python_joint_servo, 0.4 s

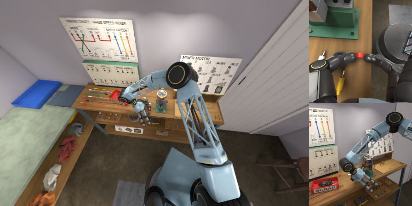R joints -42 64 44 90 -61 90 -96, 395 531 0, 28 -58 -76, -90 -43 0, 16, tips 0 -22 158, 30 124 157, 0 18 160, -30 125 157. Torso joints 531. Camera 14 242 807, 50 31 -81, 53 -85 0
arm.servo_j([-0.726, 1.126, 0.772, 1.566, -1.063, 1.572, -1.673])
arm.gripper.move(0.016)
arm.move_thumb(0.000, -0.022, 0.158)
arm.move_index(0.030, 0.124, 0.157)
arm.move_middle(0.000, 0.018, 0.160)
arm.move_ring(-0.030, 0.125, 0.157)
torso.move(0.531)

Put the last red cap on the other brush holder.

arm.servo_j([-0.718, 1.087, 0.784, 1.571, -1.042, 1.592, -1.693])
arm.gripper.move(0.000)
arm.move_thumb(0.000, -0.019, 0.156)
arm.move_index(0.030, 0.117, 0.163)
arm.move_middle(0.000, 0.011, 0.157)
arm.move_ring(-0.030, 0.118, 0.163)
